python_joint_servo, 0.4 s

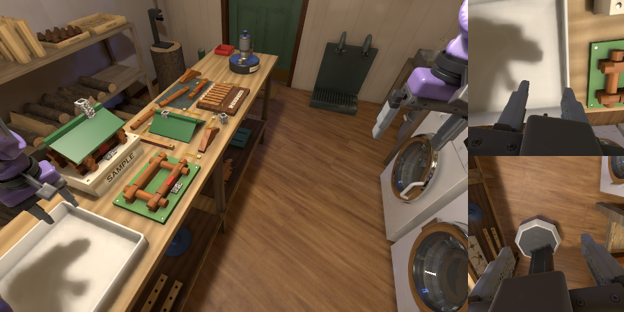R joints 169 20 8 93 8 -95 50, 480 -300 1208, 0 0 -100, -22 -97 0, 94. L joints 155 -10 -44 124 48 -57 10, 349 447 1027, 0 0 -100, 84 -54 0, 46. Torso joints 772. Base. Camera 130 8 1488, 68 7 -73, 10 -100 0
right.servo_j([2.958, 0.347, 0.140, 1.625, 0.133, -1.661, 0.877])
right.gripper.move(0.094)
left.servo_j([2.699, -0.171, -0.774, 2.165, 0.844, -0.988, 0.169])
left.gripper.move(0.046)
torso.move(0.772)
base.move(0.000, 0.000, 0.000)

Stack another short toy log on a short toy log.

left.servo_j([2.685, -0.104, -0.958, 2.197, 0.852, -0.981, 0.286])
